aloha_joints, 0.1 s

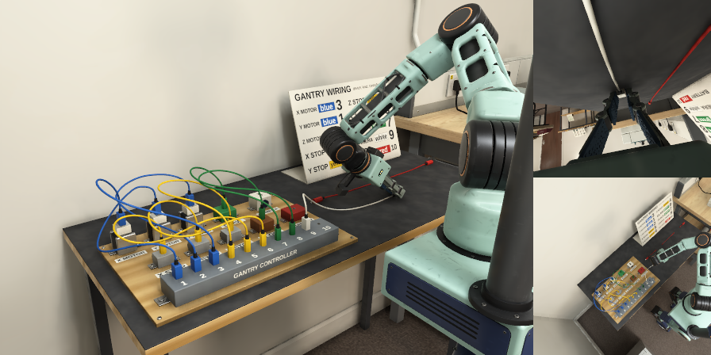R joints 50 61 52 122 -106 92 -23, 426 -259 22, 2 -79 -61, 100 2 0, 19. Torso joints 307. Base. Camera -309 676 514, 76 -53 -37, -58 -82 -1
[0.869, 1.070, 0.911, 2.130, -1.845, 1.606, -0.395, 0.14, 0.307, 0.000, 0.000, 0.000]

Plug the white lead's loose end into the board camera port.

[0.876, 1.069, 0.913, 2.129, -1.843, 1.594, -0.403, 0.09, 0.307, 0.000, 0.000, 0.000]
